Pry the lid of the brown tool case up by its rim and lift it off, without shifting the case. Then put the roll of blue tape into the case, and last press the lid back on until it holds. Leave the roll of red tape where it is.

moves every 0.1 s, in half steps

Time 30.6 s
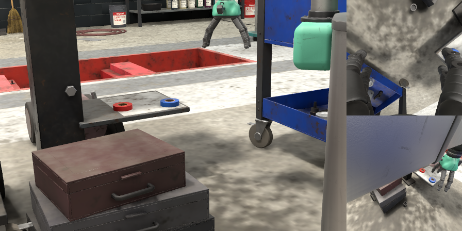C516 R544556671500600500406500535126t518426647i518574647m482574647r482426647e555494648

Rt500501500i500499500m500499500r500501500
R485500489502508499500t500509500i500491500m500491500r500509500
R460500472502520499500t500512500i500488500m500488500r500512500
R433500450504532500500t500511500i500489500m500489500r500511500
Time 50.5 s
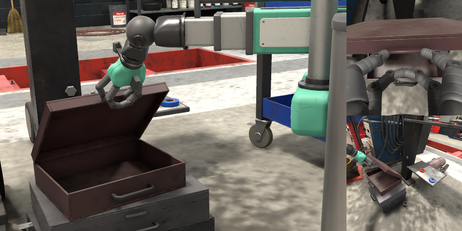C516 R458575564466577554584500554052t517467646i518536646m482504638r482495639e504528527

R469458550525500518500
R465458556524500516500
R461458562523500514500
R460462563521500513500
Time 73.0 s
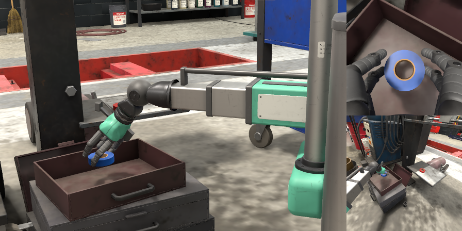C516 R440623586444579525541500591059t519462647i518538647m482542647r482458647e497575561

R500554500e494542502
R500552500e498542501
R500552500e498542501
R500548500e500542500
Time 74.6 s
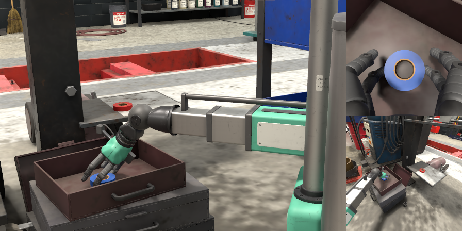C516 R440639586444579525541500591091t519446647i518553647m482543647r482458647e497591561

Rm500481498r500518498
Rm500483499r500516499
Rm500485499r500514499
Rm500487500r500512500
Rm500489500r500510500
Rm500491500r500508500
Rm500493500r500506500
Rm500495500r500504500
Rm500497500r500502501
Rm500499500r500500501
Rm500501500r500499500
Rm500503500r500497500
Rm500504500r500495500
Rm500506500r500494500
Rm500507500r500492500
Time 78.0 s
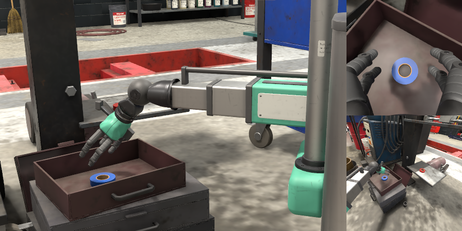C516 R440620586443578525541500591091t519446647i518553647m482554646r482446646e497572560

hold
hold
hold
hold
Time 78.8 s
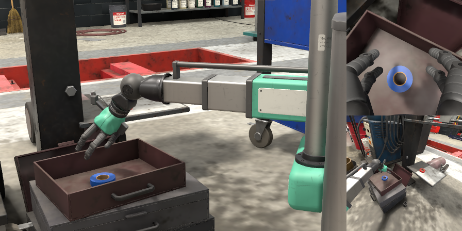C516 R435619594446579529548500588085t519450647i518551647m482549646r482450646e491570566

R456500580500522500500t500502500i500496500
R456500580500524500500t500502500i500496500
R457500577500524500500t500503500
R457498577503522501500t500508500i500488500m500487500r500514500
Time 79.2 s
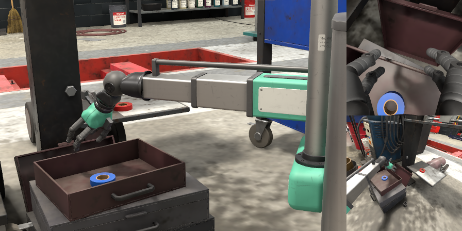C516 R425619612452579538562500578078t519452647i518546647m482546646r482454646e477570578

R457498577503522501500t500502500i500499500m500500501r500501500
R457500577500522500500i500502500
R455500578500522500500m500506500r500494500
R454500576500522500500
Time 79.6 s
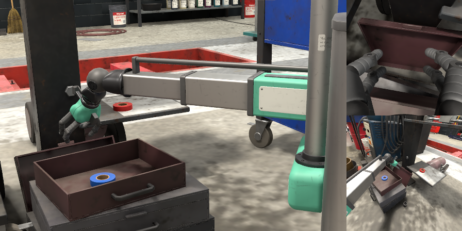C516 R415619630459579546575500566074t519455647i518545647m482545647r482456647e462570590

R458500570500520500500
R466500562502518499500
R472498551502514499500
R479500537501510502500
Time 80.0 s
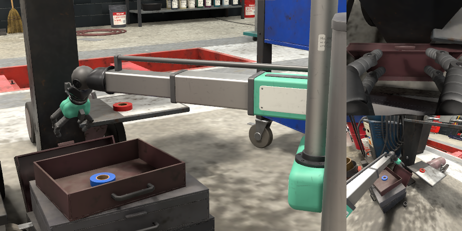C516 R407619644466579551583500556075t519455647i518545647m482546647r482455647e450570601

R489500520
R498500505500502500500
R499498498
R499498498
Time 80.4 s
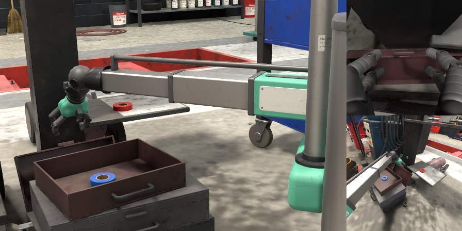C516 R406619647467579552585500553075t519455647i518545647m482546647r482455647e448570603

hold
hold
R500504500
R500518500e500518500
R500536500e500534500
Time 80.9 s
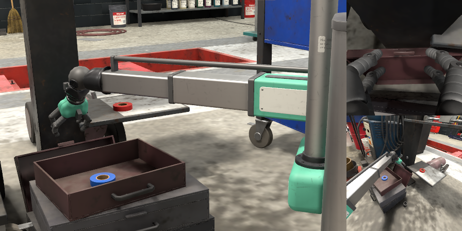C516 R406620647467579552585500553075t519455647i518545647m482546647r482455647e448572602

R500548500e499542503
R500552500e497544503
R500552500e497542503
R500546500e500542500
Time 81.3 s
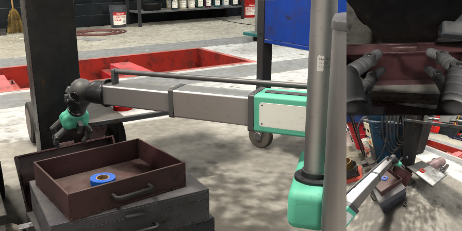C516 R406631647468580551585500553075t519455647i518545647m482546647r482455647e448582603

R500532500e502536495
Re501518497
R500502500
hold
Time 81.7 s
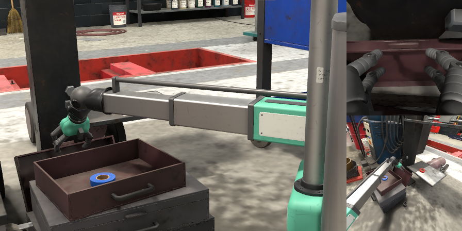C516 R406635647467579552585500553075t519455647i518545647m482546647r482455647e448586602

hold
hold
R497502503
R493502509499500498500
R491504515
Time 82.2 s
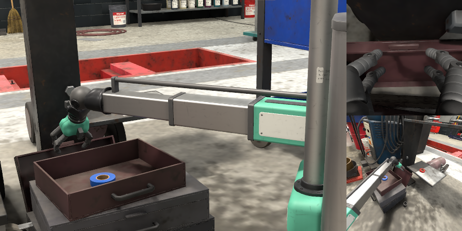C516 R405635648468579552585500553075t519455647i518545647m482546647r482455647e447586604

R489506515497500497500
R491510515494500496500
R492510512492500497500
R494510507491500495500
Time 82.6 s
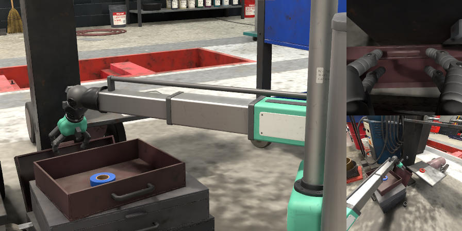C516 R403637651470582549585500553075t519455647i518545647m482546647r482455647e444587608

R497508503494500496500
R500504500495500498500
R502502499497500499500
hold
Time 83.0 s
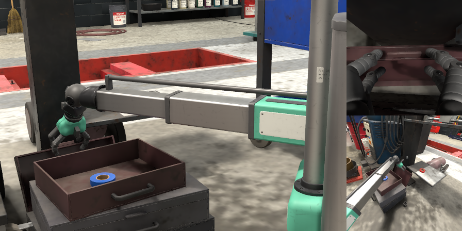C516 R403638651471584546584500554075t519455647i518545647m482546647r482455647e442586610

hold
Ri500501500
hold
Rt500501500i500500499m500499500r500501500
Rt500509500i500491500m500491500r500509500
Rt500512500i500488500m500488500r500512500
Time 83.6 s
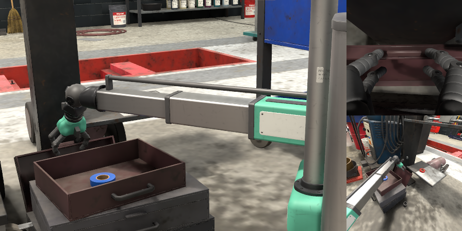C516 R403638651471584546584500554067t519459647i518542647m482542647r482459647e442586610

Rt500512500i500488500m500488500r500512500
Rt500512500i500488500m500488500r500512500
Rt500499500i500500499m500488500r500512500
Rm500488500r500512500
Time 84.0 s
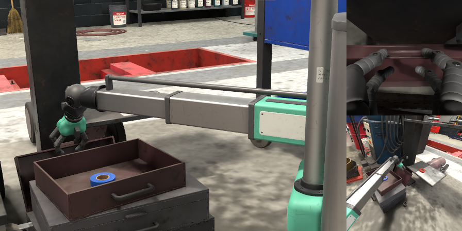C516 R403638651471584545584500553058t519464647i518538647m482527647r482474647e442586610

Rt500513497i500482497m500486496r500513496
Rt500534488i500456484m500465482r500535482
Rt500548477i500439465m500452464r500548464
Rt500549473i500437459m500461468r500539468
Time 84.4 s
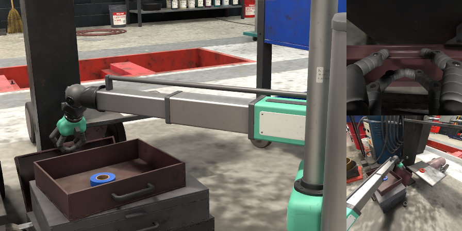C516 R403638651471584545585500553052t519467646i518536646m482505637r482496637e442586610

Rt500551473i500435457m500466474r500534474
Rt499550473m500466475
hold
Rm500466473r500534473
hold
R504498494503498501500
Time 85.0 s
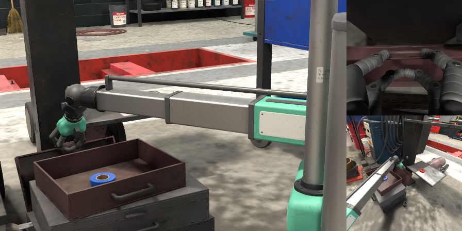C516 R403638651471584546585500553052t517468646i518536646m482505639r482496638e442586610

R510494483505498502500
R519490468507500506500
R527488456509500507500
R531488450509498505500
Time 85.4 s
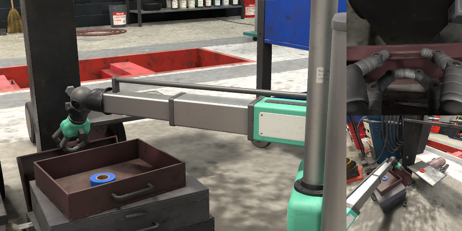C516 R408636643468580550585500553052t517468646i518536646m482505639r482496638e448587602

R533490449508498503500
R531492454505500502500
R525496461
R517498473500500500500
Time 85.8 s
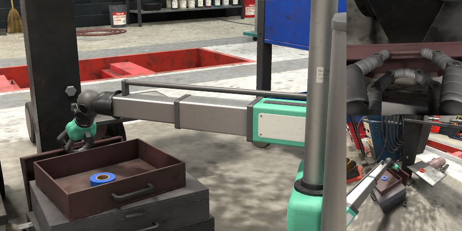C516 R414634634467578553585500553052t518468645i518536646m482505639r482496638e456586591

R512500482
R507502491t501549475i499435458
hold
R500502500
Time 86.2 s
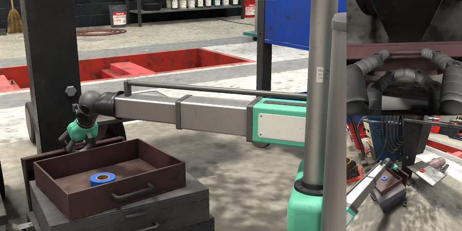C516 R415634632467578553584499554052t518468646i518536646m482505639r482496638e458586588

hold
hold
R500498500
R500490500e501490502
R499478503e501480502
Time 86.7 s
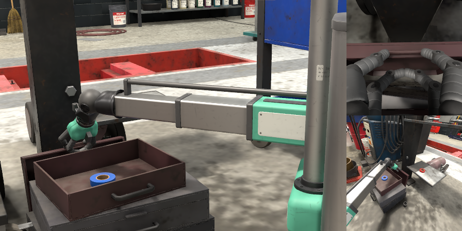C516 R415633632467578553584500553052t519468646i518536646m482505639r482496638e458585588

R499466503i499434456e501470502
R502454499e503460497
R501446497e506458493
R499440498e507456491
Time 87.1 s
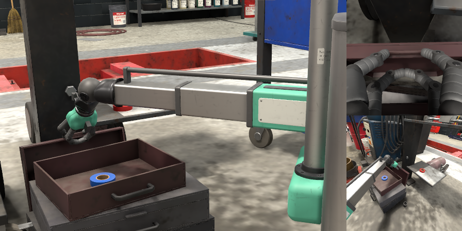C516 R415623632466577554585500553052t519468646i518536646m482505639r482496638e458577588

R500442500e504458494
R502444499e505458496
R500446500e504458498
R500448500e502458499
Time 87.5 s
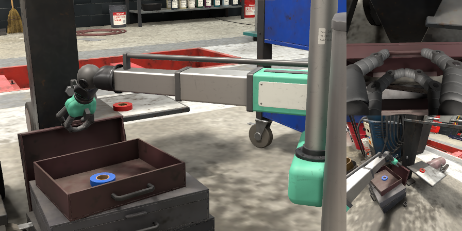C516 R415613632466576555585500553052t519468646i518536646m482505639r482496638e458567587

R500448500e502458499
R502446499e503458497
R501446497e503458497
R499448498e501458497
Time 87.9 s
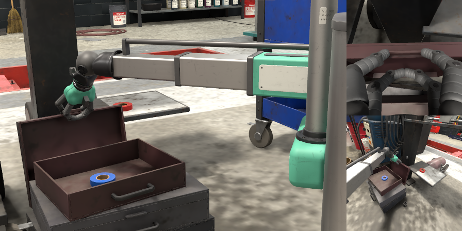C516 R415603632466576555585500553052t519468646i518536646m482505639r482496638e458557587

R500446500e502458499
R500446500e504458498
R502446499e504458498
R502446499e503458497
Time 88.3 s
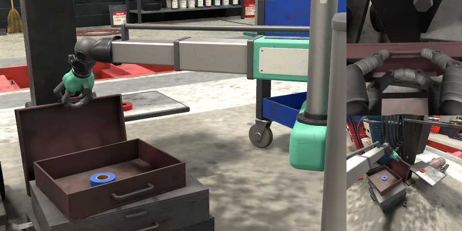C516 R415593632466576555585500553052t519468646i518536646m482505639r482496638e458547587

R500446500e504458498
R500448500e502458499
R500452500e500458500
R502462499e499460503
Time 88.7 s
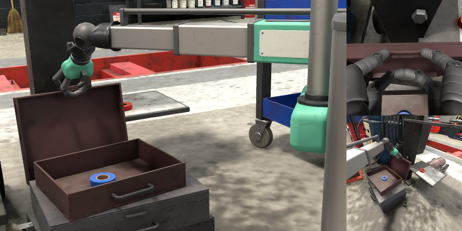C516 R415583632466577554585500553052t519468646i518536646m482505639r482496638e458537588

R502476499e499474503
R500490500500500500500e500492500
Re502502499
hold
hold
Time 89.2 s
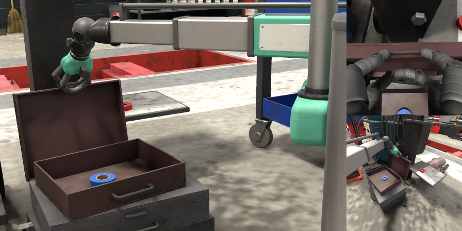C516 R415581632467578553585500553052t519468646i518536646m482505639r482496638e458533588

R503494497503500503500
R504490494506500504500
R504490494505500502500
R503492497505500502500
